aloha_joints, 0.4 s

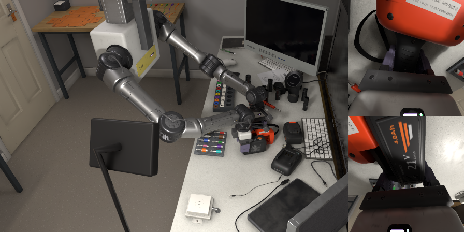R joints 61 24 -77 71 64 -82 19, 597 -146 43, 0 0 -100, 45 -89 0, 63. L joints 51 0 -49 51 42 -76 158, 641 -5 29, 14 -22 -97, -84 -54 0, 46. Torso joints 412. Base. Camera 816 -1203 1091, -36 70 -62, 92 37 -12
[0.891, -0.001, -0.855, 0.895, 0.726, -1.332, 2.758, 0.49, 1.061, 0.414, -1.337, 1.243, 1.122, -1.436, 0.337, 0.67, 0.412, 0.000, 0.000, 0.000]

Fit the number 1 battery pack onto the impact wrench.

[0.892, 0.000, -0.854, 0.894, 0.727, -1.333, 2.755, 0.35, 1.070, 0.384, -1.331, 1.190, 1.124, -1.427, 0.313, 0.56, 0.412, 0.000, 0.000, 0.000]
